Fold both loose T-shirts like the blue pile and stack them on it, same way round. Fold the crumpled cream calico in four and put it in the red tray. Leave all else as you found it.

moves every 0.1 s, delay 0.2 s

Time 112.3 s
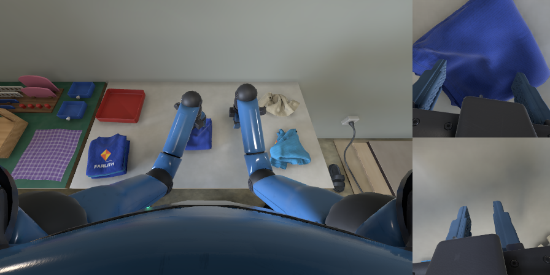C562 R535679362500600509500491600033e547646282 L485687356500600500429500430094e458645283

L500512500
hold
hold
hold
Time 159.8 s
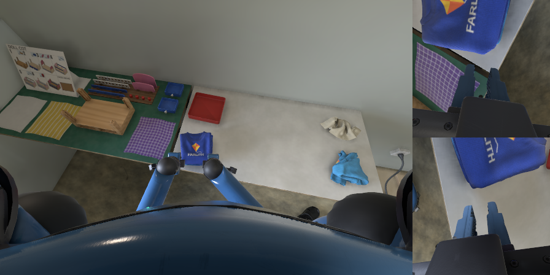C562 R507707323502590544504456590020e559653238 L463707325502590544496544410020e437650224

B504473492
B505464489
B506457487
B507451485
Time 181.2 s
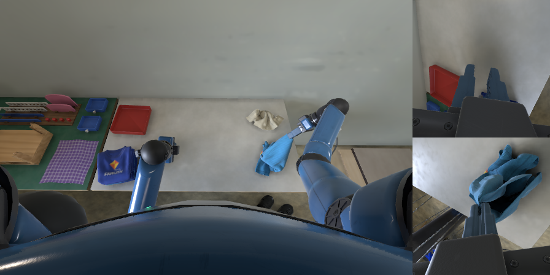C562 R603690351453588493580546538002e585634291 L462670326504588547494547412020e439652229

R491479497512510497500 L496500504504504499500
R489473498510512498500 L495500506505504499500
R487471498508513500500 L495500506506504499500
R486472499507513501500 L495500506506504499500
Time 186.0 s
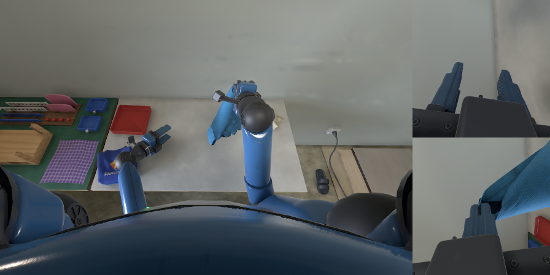C562 R526615361494547588494588452002e546651264 L455675350555535576480594472050e451652231

hold
hold
hold
R500500500
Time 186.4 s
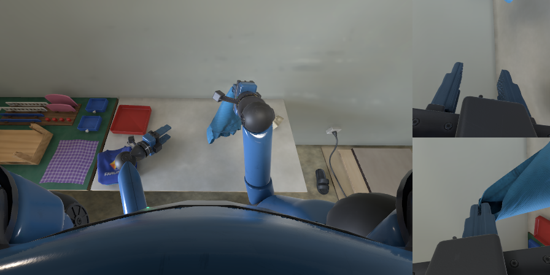C562 R526615361494547588494588452002e546651264 L455675350555535576480594472050e451652231

hold
hold
hold
hold
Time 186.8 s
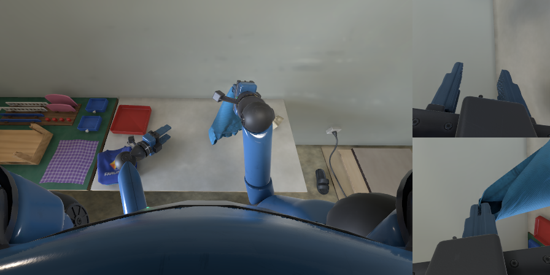C562 R526615361494547588494588452002e546651264 L455675350555535576480594472050e451652231

hold
hold
hold
hold
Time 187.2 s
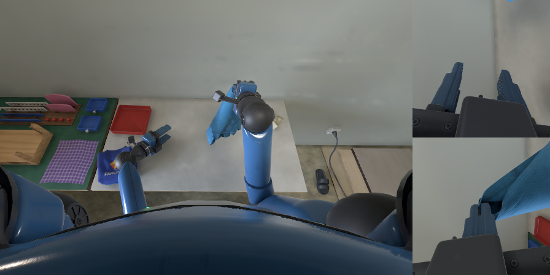C562 R526615361494547588494588452002e546651264 L455675350555535576480594472050e451652231

hold
hold
hold
hold
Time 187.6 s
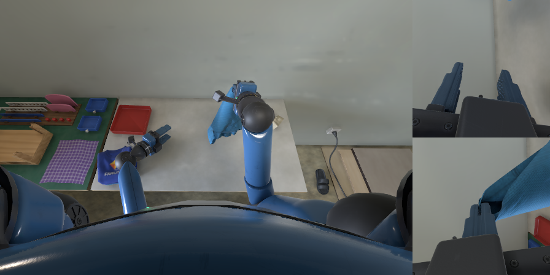C562 R526615361494547588494588452002e546651264 L455675350555535576480594472050e451652231

hold
hold
hold
hold
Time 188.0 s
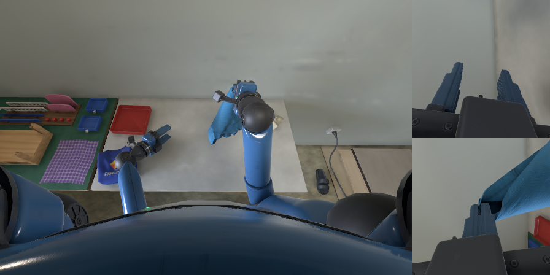C562 R526615361494547588494588452002e546651264 L455675350555535576480594472050e451652231

hold
hold
L500500499498499497500
L502500497495499495505
L503500495492498493500
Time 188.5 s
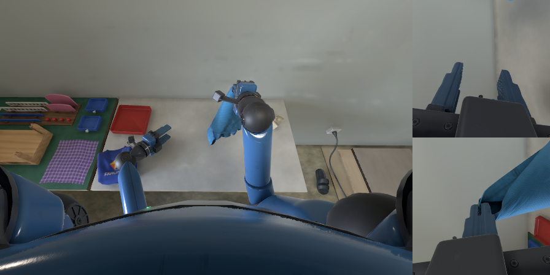C562 R526615361494547588494588452002e546651264 L455675350555535576480594472050e451652231

L504500494490497490509
L504501493489497489500
L504501494489497489503
L504500494489498489500
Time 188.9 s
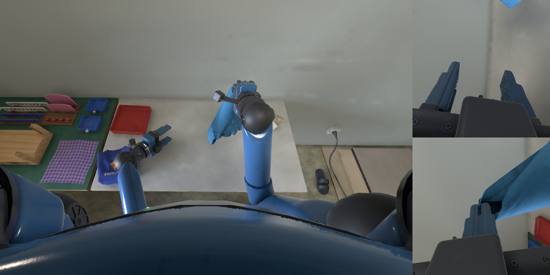C562 R526615361494547588494588452002e546651264 L456675348556537574491592461059e451652230

L504500494488498490504
L504500494488497490500
L505500493489497489504
L505500493489497489500
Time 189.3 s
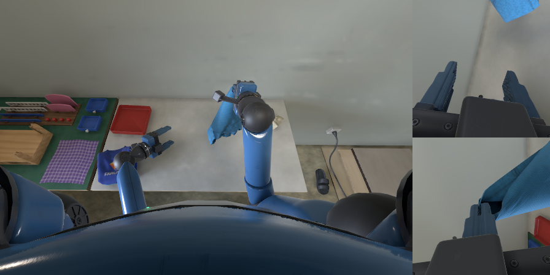C562 R526615361494547588494588452002e546651264 L457676345560540569508583445066e451652230

L504500493489497489503
L504500493489497490500
L504500494488498490504
L505500494488498489500
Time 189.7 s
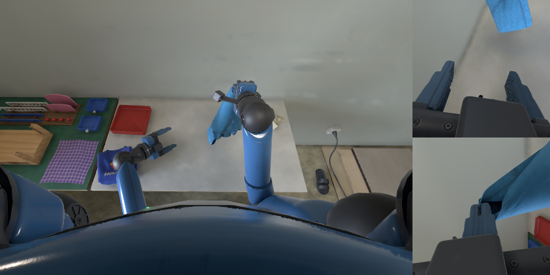C562 R526615361494547588494588452002e546651264 L459676343563541565524570433073e451652230

L505500494489497489504
L504500493489497489500
L504500493489497489503
L504499494489497490500
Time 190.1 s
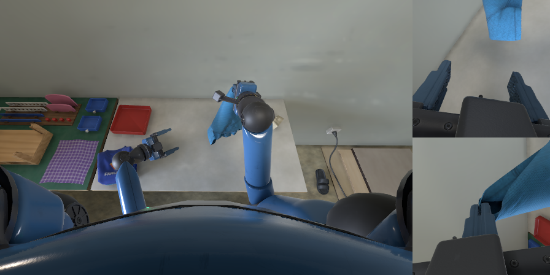C562 R526615361494547588494588452002e546651264 L461676340567542561537552423081e451652230

L505499494489497490504
L504499494489497489500
L504500493488498489504
L504500493488498489500
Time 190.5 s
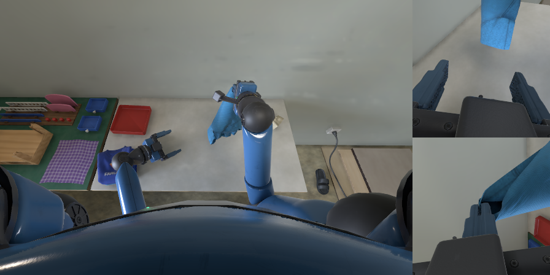C562 R526615361494547588494588452002e546651264 L463676337571541557546534418088e452652230

L504499494489497490500
L504500495491498492500
L503500496494499494500
L501499498497499497500
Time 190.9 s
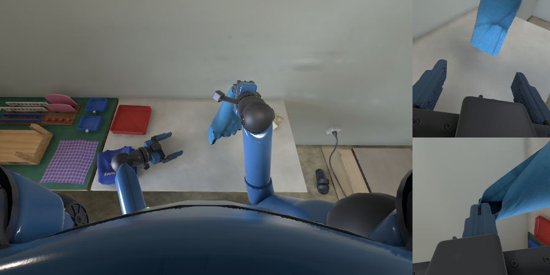C562 R526615361494547588494588452002e546651264 L465676334576539553554508417092e452652229

hold
L500500500
hold
L501501500
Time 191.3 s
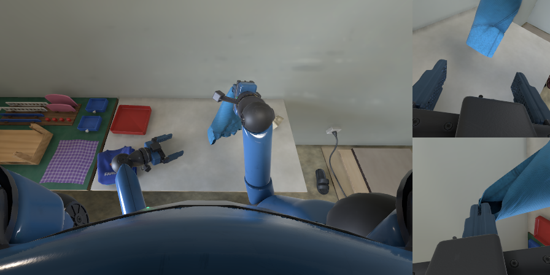C562 R526615361494547588494588452002e546651264 L466675333577537552556500417092e452651229

L506504499499499501500
L512508498498497502496
L518514497497496504500
L523518496496495505500
L525519495495494505500
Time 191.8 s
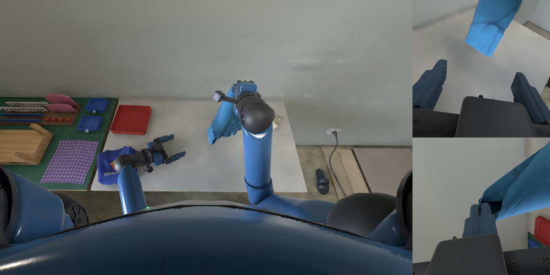C562 R526615361494547588494588452002e546651264 L468678333575539553558500418092e452651227

L525519496495494506496
L525519496496494506500
L525520496495494505496
L525520495495494505500
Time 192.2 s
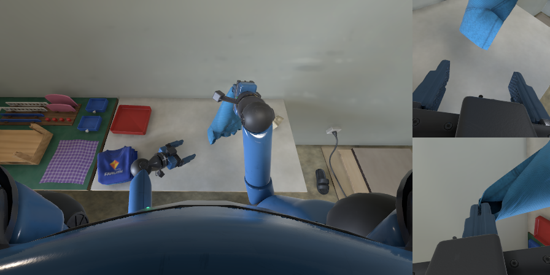C562 R526615361494547588494588452002e546651264 L479686331567549556564499423084e447649220

L524519496496494505496
L520515496497495504500
L515509497497497503496
L508505498
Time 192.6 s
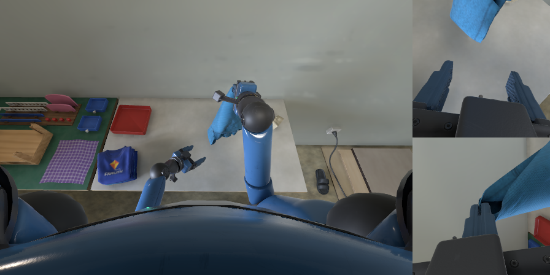C562 R526615361494547588494588452002e546651264 L490695330557558558571500430076e438649219

hold
hold
hold
hold
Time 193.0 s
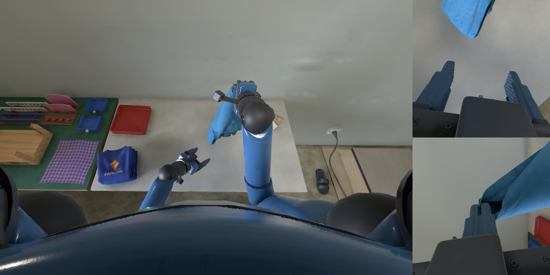C562 R526615361493547588494588452002e546651264 L494698329554561558573500432072e435649221

L501501502501497500496
L503502505503494499500
L505503507505490498500
L507504508506488497500
L507503507506489497496
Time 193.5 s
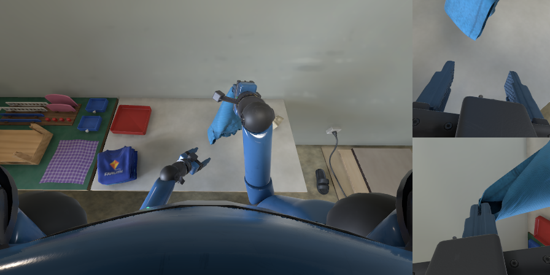C562 R526615361494547588494588452002e546651264 L495698330552560561576501435072e434649221

L506502507506490497500
L506503506506490497496
L506503506505490497500
L506502506505490498496
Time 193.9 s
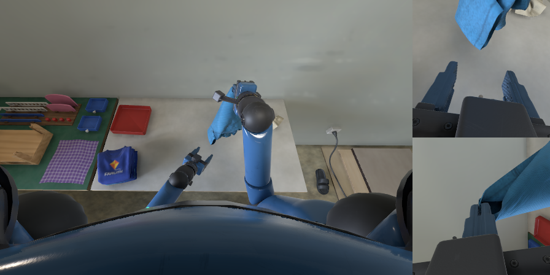C562 R526615361494547588494588452002e546651264 L498700333543551574586503449065e430650225

L506503507505489498500
L506503508506488497496
L506503508507487496500
L507502508507487496497
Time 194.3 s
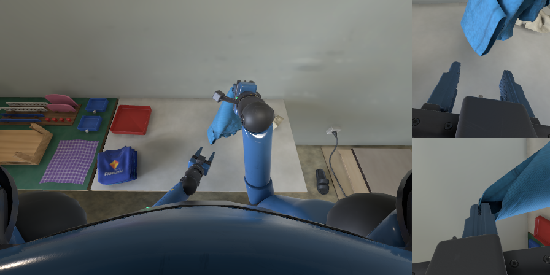C562 R526615361494547588494588452002e546651264 L501701336532544584593503463057e430651231

L506501507506489497500
L504501505505492498500
L502501502503495499500
hold
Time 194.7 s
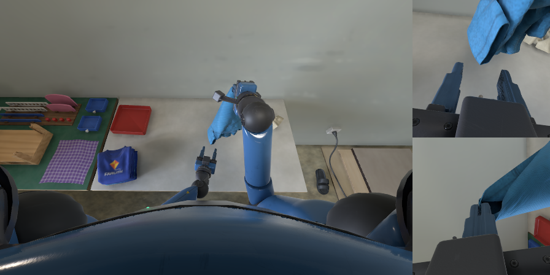C562 R526615361494547588494588452002e546651264 L503702339518534592598501480050e435653239

hold
hold
hold
L501500503
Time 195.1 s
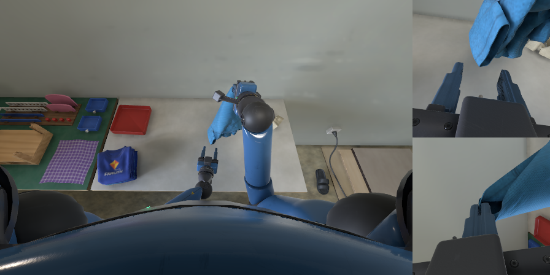C562 R526615361493547588494588452002e546651264 L504703340514531594599501485050e437653241

L503501506
L505502509500500499500
L506502512
L505503513
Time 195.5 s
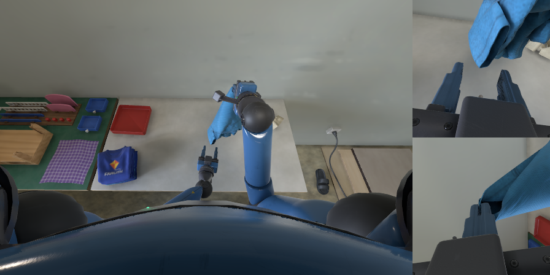C562 R526615361494547588494588452002e546651264 L505703341514531594599501485050e438653241

L504503513
L503504513
L502504513
L501503511
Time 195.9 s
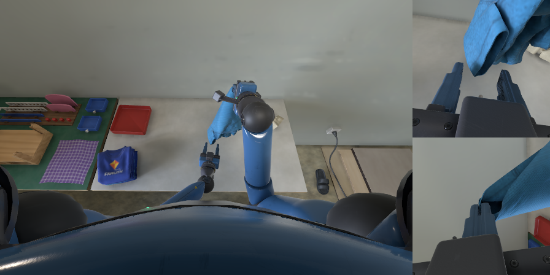C562 R526615361494547588494588452002e546651264 L506704346514531594599500485050e442653245

L501502507
L500501504
hold
L500499500500501500500
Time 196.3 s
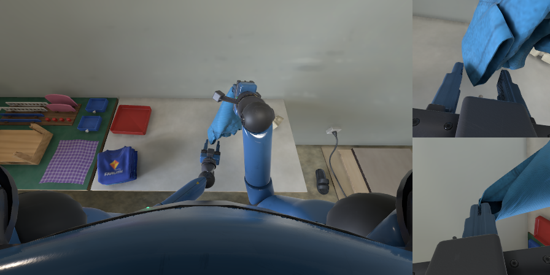C562 R526615361494547588494588452002e546651264 L507706351515531594599500485050e446653247

hold
hold
L500500499
hold
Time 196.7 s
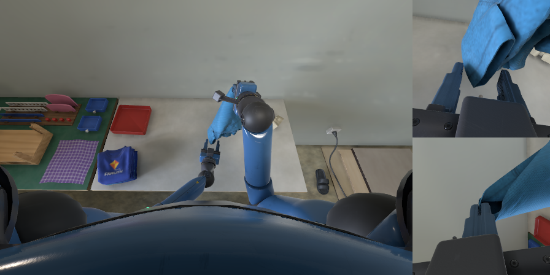C562 R526615361493547588494588452002e546651264 L507706352515531594599500484050e446653247

hold
L501499499
hold
L500500499
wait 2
L500500500500500500496
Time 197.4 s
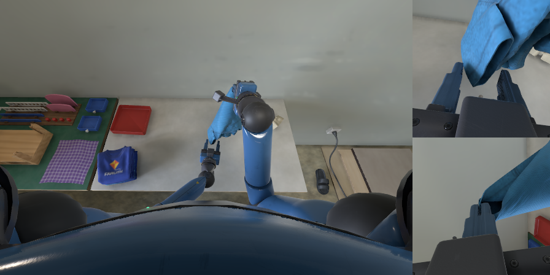C562 R526615361494547588494588452002e546651264 L508706351515531594599500484050e445653247

hold
hold
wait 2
L500499500500500500496
hold
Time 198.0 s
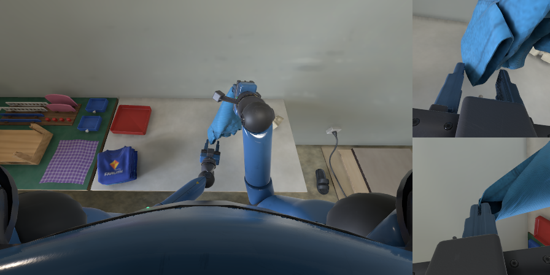C562 R526615361494547588494588452002e546651264 L508706351515531594599500484046e446653247

L500500500500500500496
hold
L500500500500500500496
hold
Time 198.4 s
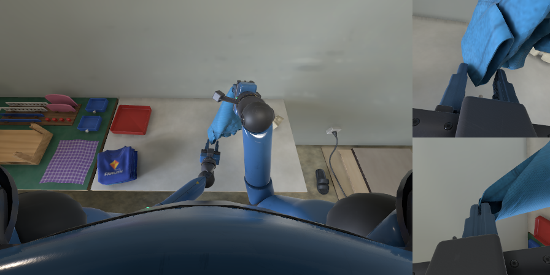C562 R526615361494547588494588452002e546651264 L508706352515531594599500484038e446653247

L500499500500500500496
hold
L500500499500500500496
hold
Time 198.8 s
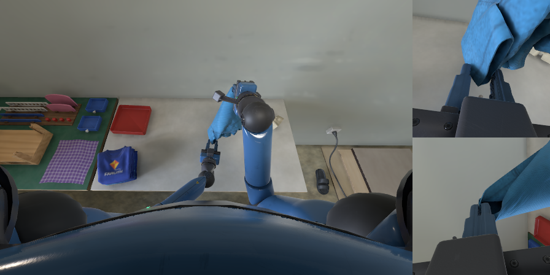C562 R526615361494547588494588452002e546651264 L508706352515531594599500484030e446653247

L500500500500500500496
hold
L500500500500500500496
hold
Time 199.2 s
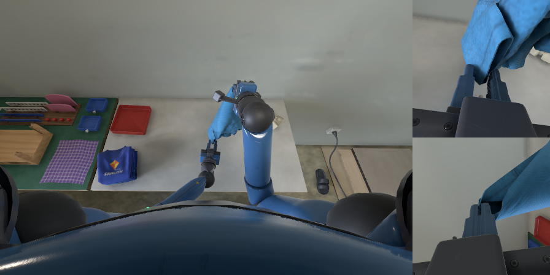C562 R526615361494547588494588452002e546651264 L508706352515531594599500484022e446653247

L500499500500500500496
hold
L500500500500500500496
hold
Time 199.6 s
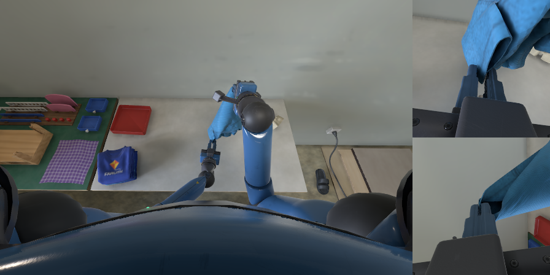C562 R526615361494547588494588452002e546651264 L508706352515531594599500484014e446653247

L500500499500500500497
hold
L500499500500500500497
hold
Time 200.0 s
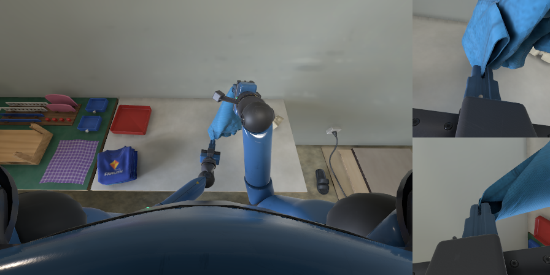C562 R526615361494547588494588452002e546651264 L508706351515531594599500484004e446653247

hold
hold
hold
L500500500500500500506
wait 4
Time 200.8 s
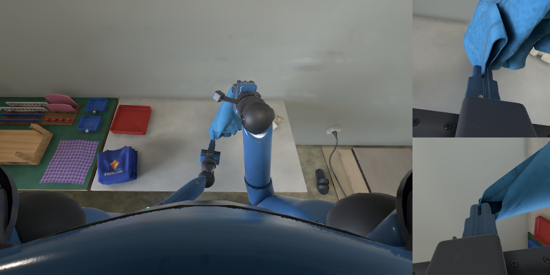C562 R526615361494547588494588452002e546651264 L508706352515531594599500484002e446653247

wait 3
R501502500500500499500 L491496501498499497500
R503506500500499498500 L482491502496497494500
R504509499499497497500 L472486503494496492500
R505512499498497497500 L466482504492496490500
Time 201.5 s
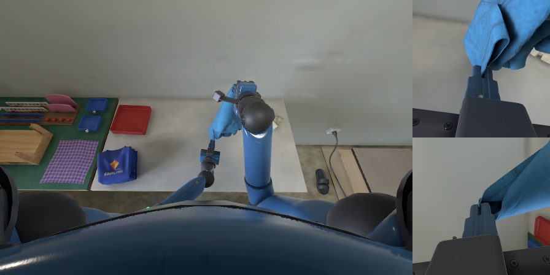C562 R526615361494547588495588452002e546651264 L506705352515532593599498485003e444653246

R505514499498497497500 L465480504491495488500
R506514499498496496500 L467479504491494488500
R506514499498496496500 L471478504492494488500
R506515500498496496500 L475477504492495488500
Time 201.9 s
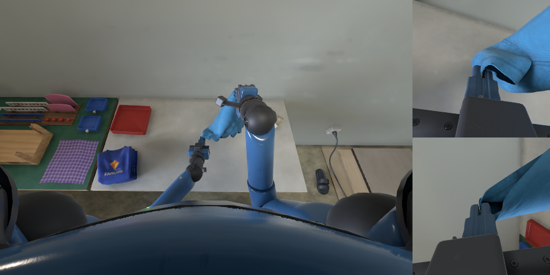C562 R528621361492550586501587450002e548652260 L493698353515541590598481492003e439653238

R505516500498496496500 L478476504492495488500
R505517499498495496500 L480475504493494488500
R505517499498495495500 L481474503494493488500
R506517499498494495500 L482472503495492488500
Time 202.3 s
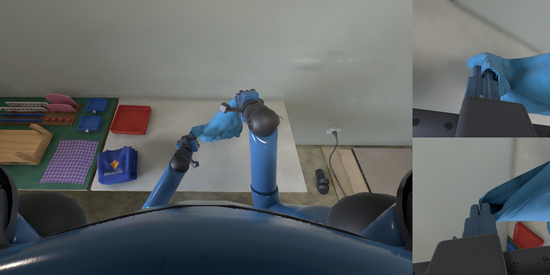C562 R531627361490553584510585448002e550653256 L481688355516549586593464503003e438652232

R506518498497494495500 L483471504496492487500
R506519498497494495500 L484470504496492487500
R505519499497494495500 L485469504495492487500
R505520499497494495500 L487469504495492488500
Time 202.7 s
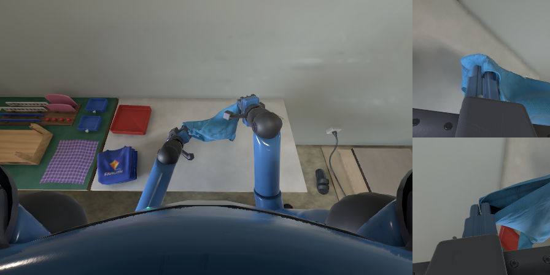C562 R533635360487557581521582446002e552653252 L473676357517553583583447517003e440652232

R504520498498493494500 L489469504495492488500
R503520498498493494500 L492469503495492487500
R501519499498494495500 L495468503496492487500
R500519499498494495500 L497469503497492487500
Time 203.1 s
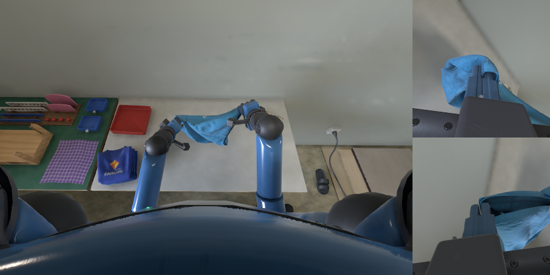C562 R535644360484561577533578446002e552653248 L467662358517556581569434530003e443653235

R499519499498493495500 L499469504499492487500
R497519499499492495500 L500469504500492487500
R495519499499492495500 L501469504501492487500
R494518499499492495500 L501468504501492487500
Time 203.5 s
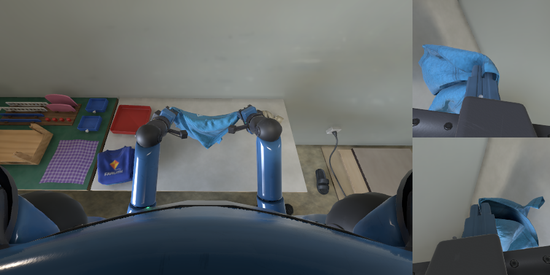C562 R535653359481565574544573447002e553653246 L465648360519556581550424541003e444653243

R492518499500492496500 L502468504501492487500
R490519499500492496500 L503469504501492487500
R489520498499492495500 L504469504501492487500
R488519498499492495500 L505469504501492487500
